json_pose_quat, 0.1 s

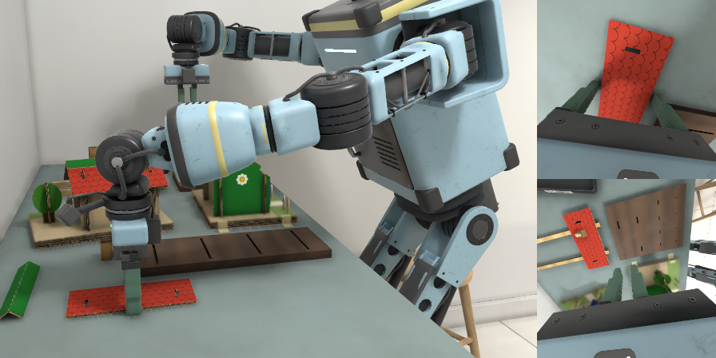R 459 -273 186, -1 0 -100, -100 0 1, 16. L 637 360 -3, 0 -1 -100, 0 -100 1, 95. Base. Camera 654 1144 361, -27 -93 -24, -96 28 1
{"right": {"position": [0.459, -0.273, 0.186], "rotation": [0.006, 0.707, -0.707, -0.004], "gripper": 0.016}, "left": {"position": [0.637, 0.360, -0.003], "rotation": [0.003, 1.000, 0.001, 0.002], "gripper": 0.095}, "base": [0.000, 0.000, 0.000]}

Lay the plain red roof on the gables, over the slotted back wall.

{"left": {"gripper": 0.092}}
